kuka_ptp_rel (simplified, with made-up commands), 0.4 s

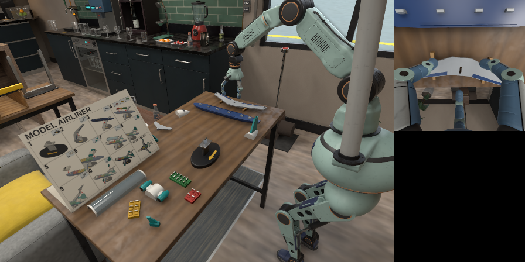R joints 1 37 82 1 52 19, 560 -10 89, 0 0 -100, 94 -34 0, 89, tips 0 -54 146, 45 26 147, -45 26 147. Torso joints 261. Base. Camera -217 960 631, 64 -55 -54, -68 -73 -5

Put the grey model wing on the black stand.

PTP_REL {A1 0.42, A2 3.02, A3 -1.36, A4 -0.03, A5 -1.68, A6 3.73}
GRIP(94.7)
